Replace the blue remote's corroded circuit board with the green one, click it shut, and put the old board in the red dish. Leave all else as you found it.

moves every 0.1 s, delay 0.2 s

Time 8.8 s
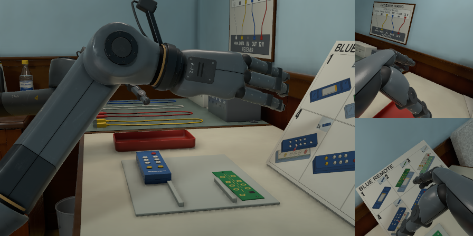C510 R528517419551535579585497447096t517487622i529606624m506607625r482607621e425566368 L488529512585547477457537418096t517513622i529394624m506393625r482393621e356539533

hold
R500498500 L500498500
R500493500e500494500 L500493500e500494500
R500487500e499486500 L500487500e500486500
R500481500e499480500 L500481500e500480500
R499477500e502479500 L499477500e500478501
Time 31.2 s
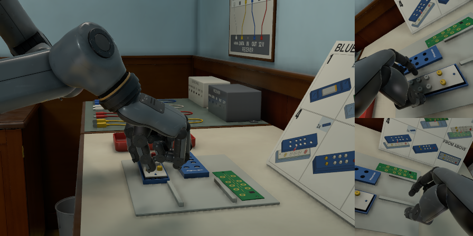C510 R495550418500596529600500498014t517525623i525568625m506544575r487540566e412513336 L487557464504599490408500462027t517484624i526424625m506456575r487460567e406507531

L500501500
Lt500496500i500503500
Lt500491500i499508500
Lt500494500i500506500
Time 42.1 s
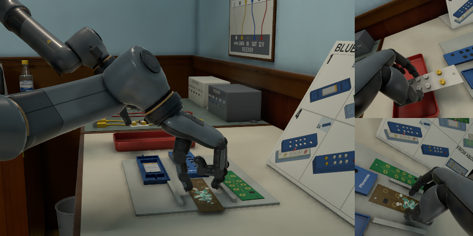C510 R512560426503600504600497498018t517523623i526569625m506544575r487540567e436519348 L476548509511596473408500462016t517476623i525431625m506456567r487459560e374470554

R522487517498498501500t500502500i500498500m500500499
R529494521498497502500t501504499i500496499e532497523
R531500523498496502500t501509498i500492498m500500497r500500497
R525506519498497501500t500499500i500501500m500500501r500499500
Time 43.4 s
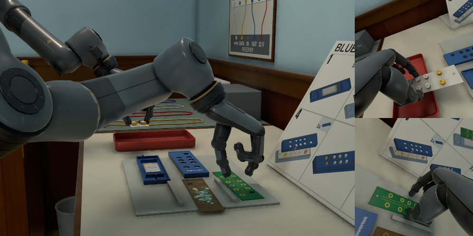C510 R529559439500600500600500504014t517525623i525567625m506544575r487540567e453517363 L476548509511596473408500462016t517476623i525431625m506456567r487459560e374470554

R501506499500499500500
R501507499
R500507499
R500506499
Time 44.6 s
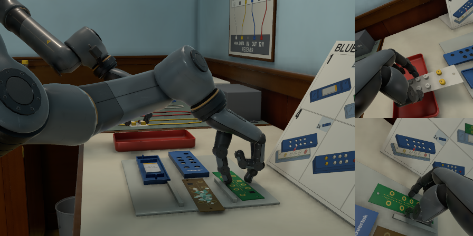C510 R529562438500600501600500505011t516526624i525563625m506544575r487540567e452517363 L476548509512596473408500462016t517476623i525431625m506456567r487459560e374470554

Rt502512497i499492498m500500498r500500498
Rt502518495i499489496m500500497r500500497
Rt503520494i499487495m500500497r500500497
Rm500500497r500500497
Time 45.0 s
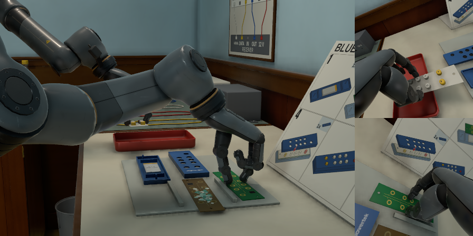C510 R529562438499600501600501505005t516529624i524557624m506544575r487540567e452518363 L476548509512596473408500462016t517476623i525431625m506456567r487459560e374470554

Rt502510497m500500497r500500497
Rm500500497r500500497
Rm500500497r500500497
Rt502508497i500494497m500500497r500500497
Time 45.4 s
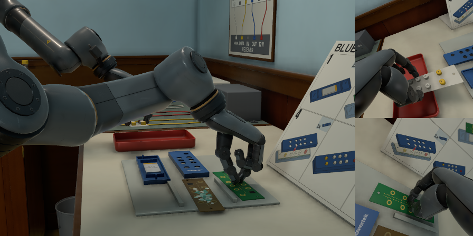C510 R529562438500600500600500505000t516541621i524550622m506544570r487541563e452518363 L476548509511596473408500462016t517476623i525431625m506456567r487459560e374470554

Rt502507497i500495497m500500497
Rt501506497i499496498m500500497r500501498
Rm500500497r500501498
Rt501507497i499495498m500501498
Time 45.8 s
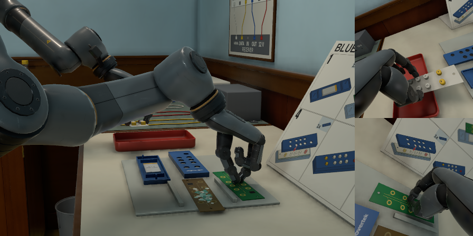C510 R529562438500600501600500505000t516541621i524551622m506544567r487541559e452518363 L476548509511596473408500462016t517476623i525431625m506456567r487459560e374470554

Rr500501499
R501503499m500501499r500501499
R501501499r500501499
R501499499
R501498499t501503499i500498499m500500499r500501499
R500497500500501500500t500495501i500506502m500500498r500501498
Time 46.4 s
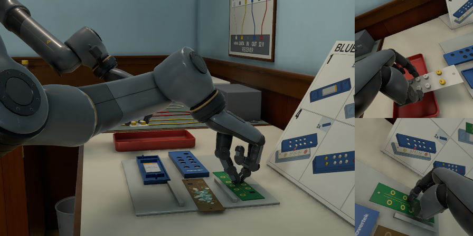C510 R529563438500600500600500505000t516541620i524551622m506545563r486542557e452518363 L476548509511596473408500462016t517476623i525431625m506456567r487459560e374470554

R500497500t500494501i500507502m500500499r500500499
Rt500490502i501511503m500499505r500498504
Rt500487502i501513502m500498511r500497509
Rt500488501i501511501m500499508r500498507
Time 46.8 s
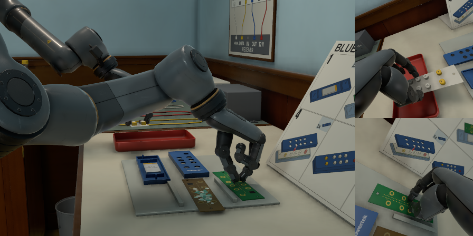C510 R529562438500600500600500504000t516538621i524555623m506545562r486543555e452518363 L476548509511596473408500462016t517476623i525431625m506456567r487459560e374470554

Rm500500506r500499506
Rt500497501m500501504r500500505
Rt501499501
Rm500500502r500500502
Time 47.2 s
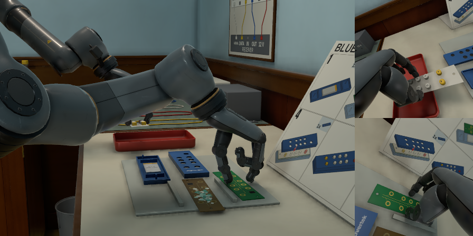C510 R529562438500600500600500504015t516525623i525568625m506544571r487540563e452518363 L476548509511596473408500462016t517476623i525431625m506456567r487459560e374470554

Rt501501500i500499500
R500499500
R500497500
R500495500i500499500
R500496500
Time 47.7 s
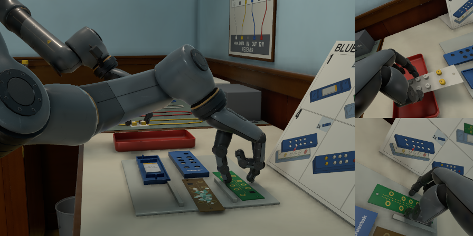C510 R529562438500600500600500504015t517524624i525568625m506544575r487540567e452518363 L476548509511596473408500462016t517476623i525431625m506456567r487459560e374470554

R500497500
hold
R500499500
hold
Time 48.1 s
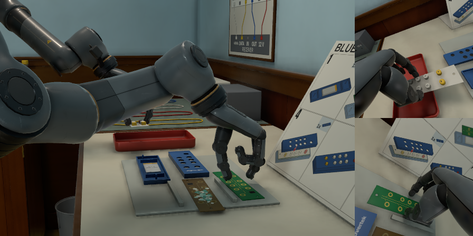C510 R529560438500600500600500504015t517525623i525567625m506544575r487540567e453517363 L476548509511596473408500462016t517476623i525431625m506456567r487459560e374470554

hold
Lt500495499
R499501500
R499503500
R500504500
R500505500500499499500
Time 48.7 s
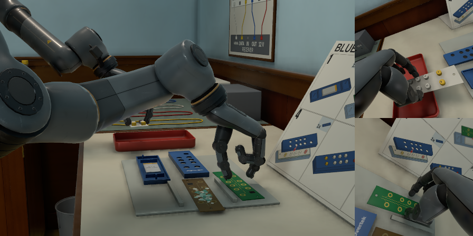C510 R529560438500600500600500504015t517525623i525567625m506544575r487540567e453517363 L476548509511596473408500462016t516476623i525431625m506456567r487459560e374470554

R500506500
R500506499
R500505499
R500505500
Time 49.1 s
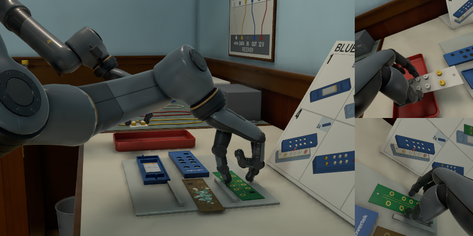C510 R529562438501600500600499505015t517525623i525567625m506544575r487540567e452518363 L476548509511596473408500462015t516476623i525431625m506456567r487459560e374470554

Rt500501500
Rt500502500i499497500
Rt500508500i499491500
Rt500511500i499494500
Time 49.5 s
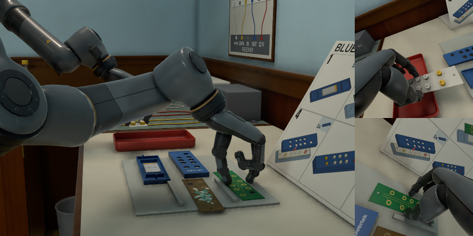C510 R529562438501600500600499505014t516525623i525567625m506544575r487540567e452518363 L476548509512596473408500462015t516476623i525431625m506456567r487459560e374470554

Ri499492499
R499506499499500501500t501503499
Rt502508497i499488496m500500498r500500498
Rt502514495i498482493m500500497r500500497
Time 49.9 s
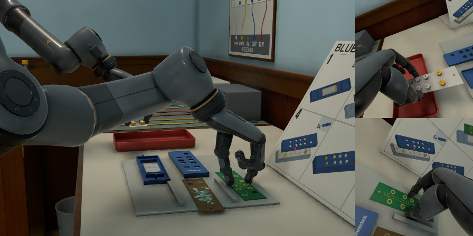C510 R529562438501600501600499505009t516529624i525564626m506544575r487540567e452518363 L476548509511596473408500462015t516476623i525431625m506456567r487459560e374470554

R499506499t502516495i498482493m500500497
Rm500500497r500500497
Rm500500497r500500497
Rm500500497r500500497 Lt502495499
hold
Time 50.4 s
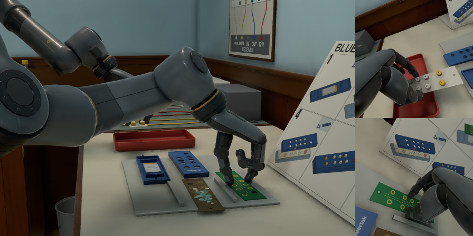C510 R530562438501600500600499505010t516527624i525563626m506544571r487540564e452518363 L476548509511596473408500462016t516476623i525431625m506456567r487459560e374470554

Rm500500497r500500497
hold
R498504499
R498502499m500500497r500501498
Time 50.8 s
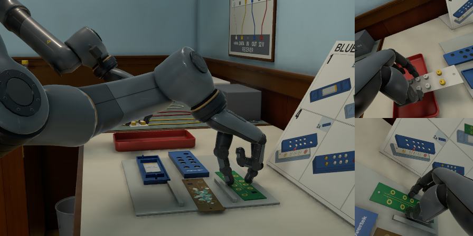C510 R530562438501600500600499505010t516527624i525563626m506544568r487540560e452518363 L476548509511596473408500462016t517476623i525431625m506456567r487459560e374470554

R499498499
R499493499e504498497
R499487500500498500500m500501499r500501499
R498483501500495500500
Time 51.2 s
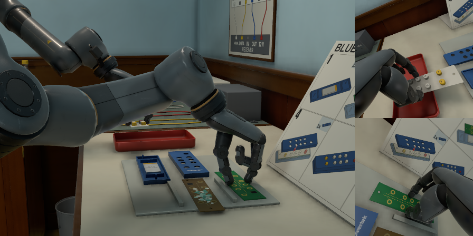C510 R530562438500600500600500505010t516527624i525563626m506544565r487541558e452518363 L476548509511596473408500462016t517476623i525431625m506456567r487459560e374470554

R496483502500490500500
R494485502500486500500
R492489503500483500500
R492492504500482500500
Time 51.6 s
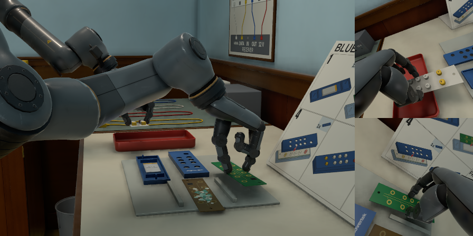C510 R529556438501600500599499513011t516527624i525563626m506545564r487542557e454516360 L476548509511596473408500462016t517476623i525431625m506456567r487459560e374470554

R490496505500481501500
R489499506500481501500
R489500506500481500500
R489500506500481500500
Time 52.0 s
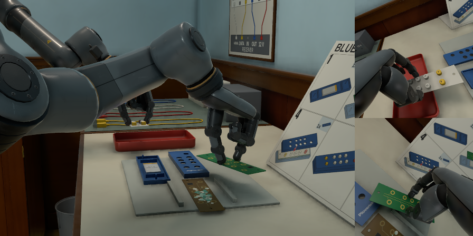C510 R525552440500600500592500538011t516527624i525563626m506545564r487542557e455514354 L476548509511596473408500462016t517476623i525431625m506456567r487459560e374470554

R489500506500481500500e508488487
R489499505500481500500
R490499505501481500500
R489500505501481501500
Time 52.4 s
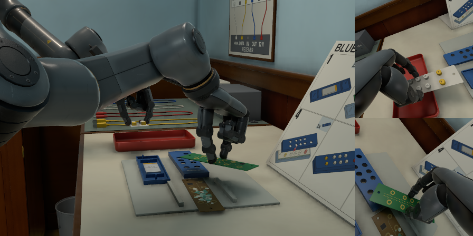C510 R520552443501600499578500563011t516527624i525563626m506545564r487542557e457510349 L476548509511596473408500462016t517476623i525431625m506456567r487459560e374470554

R489500506500481501500
R489500506500480500500
R489500506500481500500
R489499505500481500500
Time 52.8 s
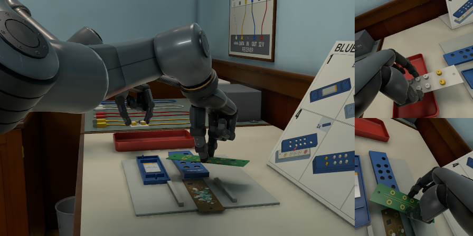C510 R515552445500600500557500582011t516527624i525563626m506545564r487542557e461505345 L476548509511596473408500462016t517476623i525431625m506456567r487459560e374470554

R489500505500481501500
R490500506500481501500
R489500506500481500500
R489500505500481500500
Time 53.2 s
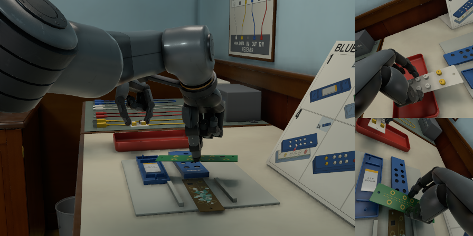C510 R511552448501600500531500595011t516527624i525563626m506545564r487542557e466500344 L476548509511596473408500462016t517476623i525431625m506456567r487459560e374470554

R489499505500481501500
R489499505500481501500
R489499506500481500500
R490500506500481500500
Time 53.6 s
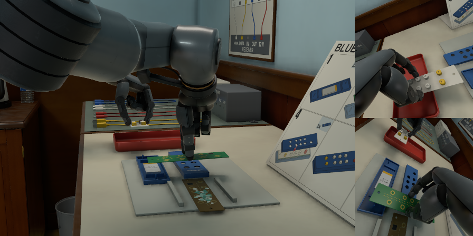C510 R506552450500600500503500600011t516527624i525563626m506545564r487542557e471496345 L476548509511596473408500462016t517476623i525431625m506456567r487459560e374470554

R490500505500481501500
R490500505500480501500
R490500505500480500500
R489500505500481500500
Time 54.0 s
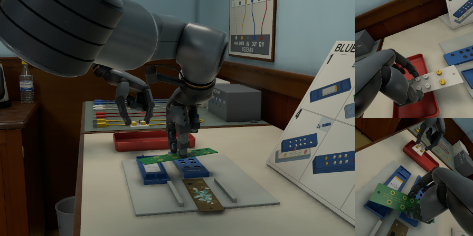C510 R502552453500600500474500597011t516527624i525563626m506545564r487542557e475493349 L476548509511596473408500462016t517476623i525431625m506456567r487459560e374470554

R489499506500481500500
R489499506500481500500
R490500505500481500500
R490500505500481500500
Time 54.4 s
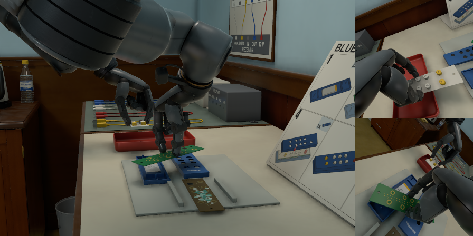C510 R497552455500600500447500585011t516527624i525563626m506545564r487542557e479492355 L476548509511596473408500462016t517476623i525431625m506456567r487459560e374470554

R490500505500481501500
R490500506500481501500
R490500506500481500500
R490499505500481500500
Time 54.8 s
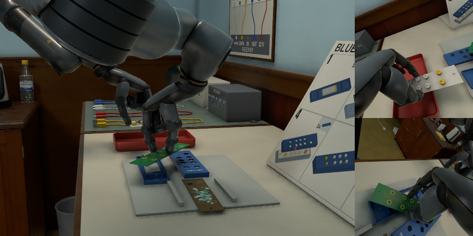C510 R493552457500600501425500567011t516527624i525563626m506545564r487542557e482492362 L476548509511596473408500462016t517476623i525431625m506456567r487459560e374470554

R491500504499481500500
R492502504499481500500
R494503503500482500500
R496504502500482500500
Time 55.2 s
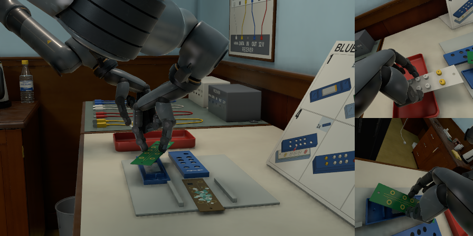C510 R489552460500600500410500543011t516527624i525563626m506545564r487542557e484491370 L476548509511596473408500462016t517476623i525431625m506456567r487459560e374470554

R498504501500483500500
R498504501500484500500
R498504501500488499500
R499503501500492499500
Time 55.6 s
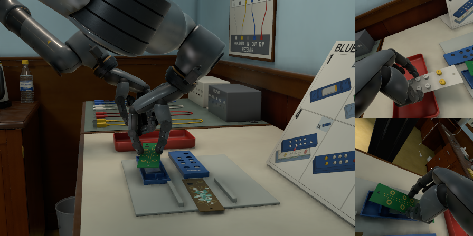C510 R487554461499600500401499517011t516527624i525563626m506545564r487542557e485490378 L476548509511596473408500462016t517476623i525431625m506456567r487459560e374470554

hold
hold
hold
R500500500499500500500
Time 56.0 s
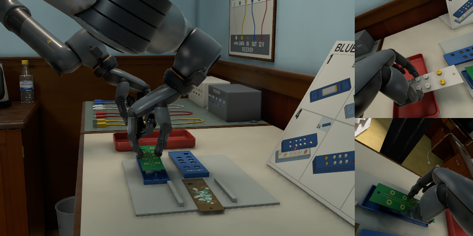C510 R486555461500600500400500503011t516527624i525563626m506545564r487542557e485490382 L476548509511596473408500462016t517476623i525431625m506456567r487459560e374470554

R500502499
R501504499499499501500
R502505499498499501500
R502504499498499501500
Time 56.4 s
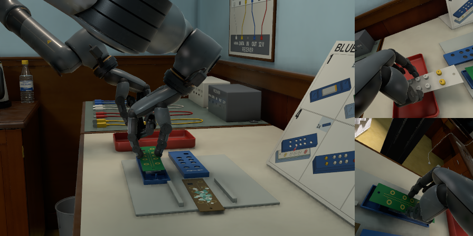C510 R486556461500600499400500503011t516527624i525563626m506545564r487542557e485490382 L476548509511596473408500462016t517476623i525431625m506456567r487459560e374470554

R502504499
R501504500499500500500
R500504500
R500504500
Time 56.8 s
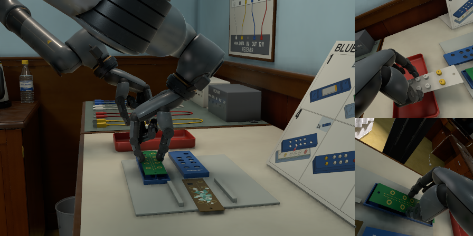C510 R487558460499600497400499502011t516527624i525563626m506545564r487542557e485490384 L476548509511596473408500462016t517476623i525431625m506456567r487459560e374470554

R500504500
R500503500
R499502500
hold
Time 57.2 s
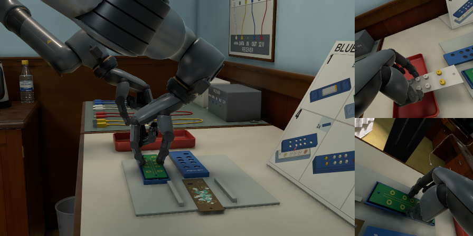C510 R487560460499600496400499502011t516527624i525563626m506545564r487542557e485491385 L476548509511596473408500462016t517476623i525431625m506456567r487459560e374470554

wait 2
Rt503515496i499485494
Rt502507498i500493497m500499505r500499504
Rt501499499i500504499m500498508r500498508
Rt501496500i501507500m500500507r500499507
Rt502495500i501508500m500501506r500500506
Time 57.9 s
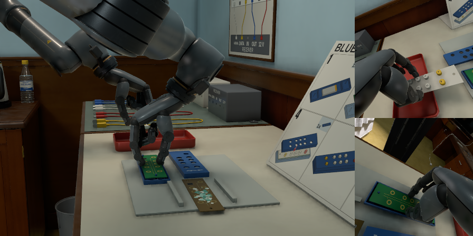C510 R487560461499600497400499502011t516527624i525563625m506545565r487542557e485491385 L476548509511596473408500462016t517476623i525431625m506456567r487459560e374470554

Ri500505501m500500504r500500503
Rt501495500
Rt500496501
Ri500499500
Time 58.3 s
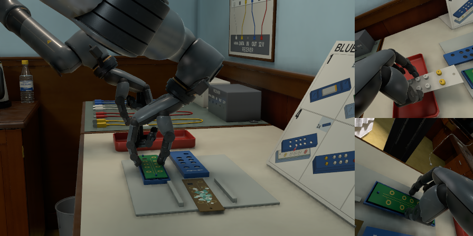C510 R487560461499600497400499502017t517524623i526571625m506544573r487541566e485491385 L476548509511596473408500462016t517476623i525431625m506456567r487459560e374470554

hold
hold
R501497500t500499500
R501493499
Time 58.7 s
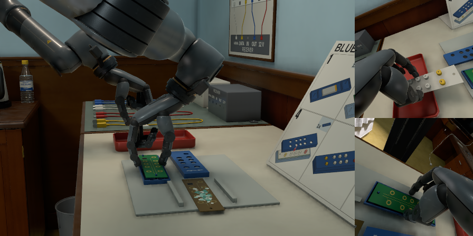C510 R487560460499600496400499502020t517521624i526570625m506543575r487540566e485491385 L476548509511596473408500462016t517476623i525431625m506456567r487459560e374470554

R501489495500502500500t500501500
R503486489500505501500t500502500e505494483 L500500499
R507488478500510501500e504494471 L501500494
R510491469499514501500 L503500488501500501500
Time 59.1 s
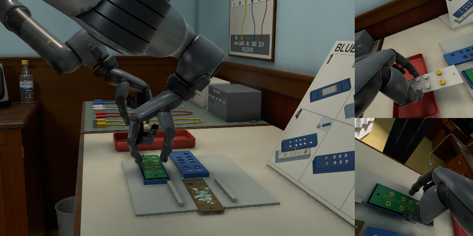C510 R487557460499600496400499503020t517520624i526570625m506543575r487540566e485490384 L476548509511596473408500462016t517476623i525431625m506456567r487459560e374470554

R512493462499517501500 L506501479502500501500e512516498
R513494459499519501500 L508502470503500501500
R513495458499519501500 L509503465504500501500
R513495459499519501500 L509503464503500501500
